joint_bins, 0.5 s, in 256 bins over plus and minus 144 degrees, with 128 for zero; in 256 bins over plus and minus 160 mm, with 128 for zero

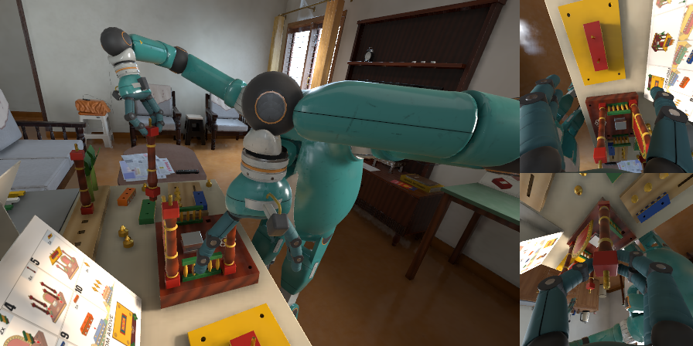R joints 115 85 -89 100 -46 87 11, 412 -244 352, -18 36 -91, -89 -45 -1, 26, tips 0 -23 145, 12 20 146, -12 21 146. L joints 101 76 -78 104 -76 89 20, 461 261 273, 1 0 -100, 86 -51 1, 126, tips 0 74 145, 12 -73 147, -12 -73 147. Torso joints 471. Base. Camera 673 456 539, -67 -63 -38, -72 69 12

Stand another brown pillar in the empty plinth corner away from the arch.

131 125 134 141 132 130 127 23 128 128 128 128 128 128 128 128 128 128 128 128 128 128 128 128 255 128 128 128 128 128 128 128 128 128 128 128 128 128
